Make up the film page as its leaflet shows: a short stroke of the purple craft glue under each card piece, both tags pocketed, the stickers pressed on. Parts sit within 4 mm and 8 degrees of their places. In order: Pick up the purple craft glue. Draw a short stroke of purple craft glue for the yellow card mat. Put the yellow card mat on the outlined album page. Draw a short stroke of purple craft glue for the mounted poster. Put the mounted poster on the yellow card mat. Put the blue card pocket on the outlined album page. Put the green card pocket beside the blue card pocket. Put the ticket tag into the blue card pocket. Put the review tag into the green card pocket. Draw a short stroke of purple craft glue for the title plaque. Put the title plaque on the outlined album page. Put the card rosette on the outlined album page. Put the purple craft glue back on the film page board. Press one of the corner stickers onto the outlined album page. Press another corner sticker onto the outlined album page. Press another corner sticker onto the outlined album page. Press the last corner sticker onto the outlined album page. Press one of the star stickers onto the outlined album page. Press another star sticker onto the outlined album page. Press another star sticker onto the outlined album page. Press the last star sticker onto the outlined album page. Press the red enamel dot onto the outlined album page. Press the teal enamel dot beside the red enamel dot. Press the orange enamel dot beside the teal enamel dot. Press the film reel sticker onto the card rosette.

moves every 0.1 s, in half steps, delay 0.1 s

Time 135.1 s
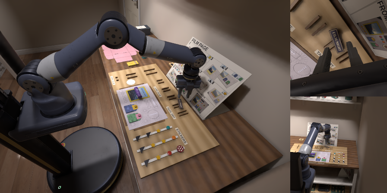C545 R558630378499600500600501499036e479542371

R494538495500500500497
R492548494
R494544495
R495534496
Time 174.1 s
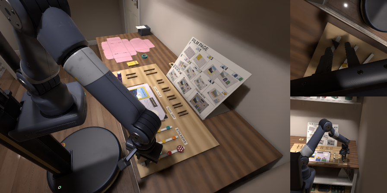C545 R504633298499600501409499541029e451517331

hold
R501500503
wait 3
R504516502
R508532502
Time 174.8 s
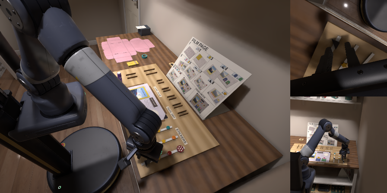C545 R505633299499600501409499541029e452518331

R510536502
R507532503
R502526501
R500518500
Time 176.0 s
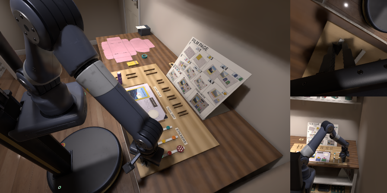C545 R507643299499600501409499541016e457523329

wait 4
R499472502500502500500
R499448511500506500500
R499448550500518500500
R499468592500532500500
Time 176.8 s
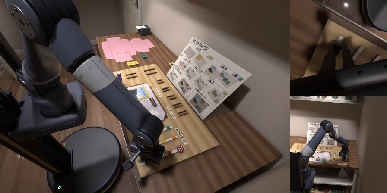C545 R507636301499600501410499544016e454518333

R500482617500542500500
R499494625500546500500
R501500626502546501500
R502500629502546501500
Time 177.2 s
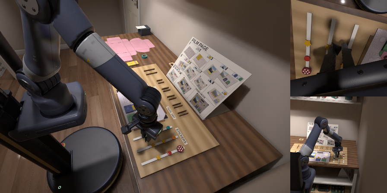C545 R507633327499600500429500570016e452513347

R502500629502548501500
R500500628501548498500
R501500626501546498500
R500500628502548501500
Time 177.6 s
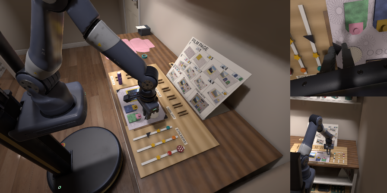C545 R508633355499600499458500591016e452511361

R500500628502548501500
R503500627503548499500
R502500629503548499500
R501500626502546501500
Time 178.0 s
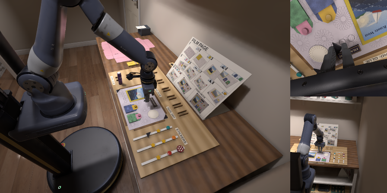C545 R509633383499600500492500600016e453512374

R502498629500548500500
R502500624501546498500
R500506617503544499500
R500516604502540501500
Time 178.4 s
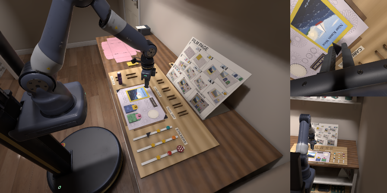C545 R509634414499600499531501595016e454517388

R502530563502524501500
R500540524
R499526502503502499500
R499508497
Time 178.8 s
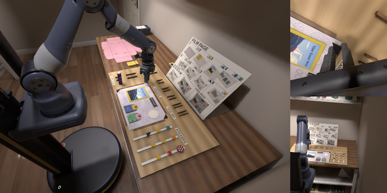C545 R509640422499600500541501591016e457522394

hold
hold
hold
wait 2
R500498496
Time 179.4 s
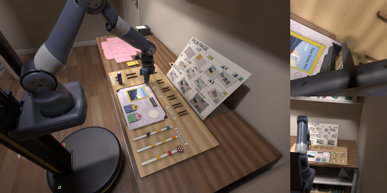C545 R510641422499600500541500591016e457522394

hold
hold
hold
R498508499
R498518499
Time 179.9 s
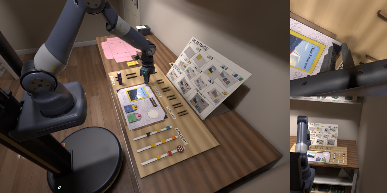C545 R510641422499600500541500591016e457523394

R498518499
R498512499
hold
hold
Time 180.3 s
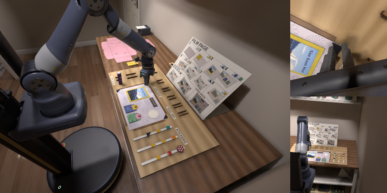C545 R510644422499600500541500591016e458524394

R499504497500500500513
hold
hold
hold
